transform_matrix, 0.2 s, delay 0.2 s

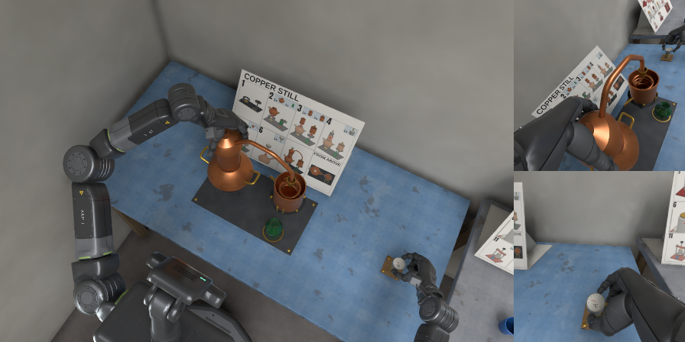R 600 -452 66, 12 56 -82, 98 -21 0, 25, tips 15 19 125, 15 76 126, 7 43 74, -10 40 66, -22 39 59. L 596 137 289, -20 -11 -97, -86 49 13, 90, tips 15 11 123, 21 -95 125, 4 -93 126, -13 -90 122, -28 -90 109. Base. Camera 146 -206 1294, 38 21 -90, 49 -87 0
right matrix: 0.171 0.978 0.119 0.600 0.802 -0.209 0.560 -0.452 0.573 0.000 -0.820 0.066; gripper: 0.025; thumb: 0.015 0.019 0.125; index: 0.015 0.076 0.126; middle: 0.007 0.043 0.074; ring: -0.010 0.040 0.066; little: -0.022 0.039 0.059
left matrix: -0.464 -0.862 -0.202 0.596 -0.865 0.491 -0.106 0.137 0.191 0.126 -0.974 0.289; gripper: 0.090; thumb: 0.015 0.011 0.123; index: 0.021 -0.095 0.125; middle: 0.004 -0.093 0.126; ring: -0.013 -0.090 0.122; little: -0.028 -0.090 0.109
base: 0.000 0.000 0.000

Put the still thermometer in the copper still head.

right matrix: 0.171 0.978 0.120 0.600 0.802 -0.209 0.560 -0.452 0.573 0.000 -0.820 0.066; gripper: 0.006; thumb: 0.015 0.024 0.125; index: 0.015 0.069 0.126; middle: 0.007 0.043 0.073; ring: -0.010 0.040 0.065; little: -0.021 0.039 0.059
left matrix: -0.463 -0.863 -0.201 0.598 -0.866 0.489 -0.107 0.138 0.190 0.124 -0.974 0.297; gripper: 0.096; thumb: 0.015 0.024 0.116; index: 0.021 -0.113 0.121; middle: 0.004 -0.112 0.122; ring: -0.012 -0.107 0.120; little: -0.028 -0.105 0.101
